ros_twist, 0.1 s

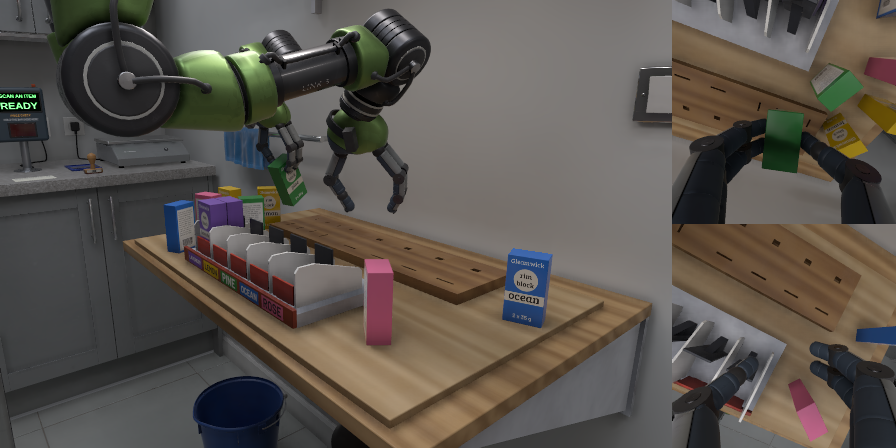R 441 -188 180, 31 6 -95, 54 -83 12, 55, tips 0 -37 146, 12 36 147, -12 36 147. L 510 178 195, 22 -2 -98, -24 97 -7, 29, tips 0 23 145, 12 -23 147, -12 -23 146. Base. Camera -68 -743 338, 60 76 -25, 78 -62 0

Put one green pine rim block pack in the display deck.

right_twist: {linear: {x: 0.000, y: 0.000, z: 0.000}, angular: {x: 0.00, y: 0.00, z: 0.00}}
right_gripper: {position: 0.056}
right_thumb: {thumb_x: 0.000, thumb_y: 0.000, thumb_z: 0.000}
right_index: {index_x: 0.000, index_y: 0.000, index_z: 0.000}
right_middle: {middle_x: 0.000, middle_y: 0.000, middle_z: 0.000}
left_twist: {linear: {x: -0.173, y: -0.190, z: 0.056}, angular: {x: 0.42, y: 0.44, z: -1.74}}
left_gripper: {position: 0.014}
left_thumb: {thumb_x: 0.000, thumb_y: 0.000, thumb_z: 0.000}
left_index: {index_x: 0.000, index_y: 0.000, index_z: 0.000}
left_middle: {middle_x: 0.000, middle_y: 0.000, middle_z: 0.000}
cmd_vel: {linear: {x: 0.000, y: 0.000}, angular: {z: 0.00}}
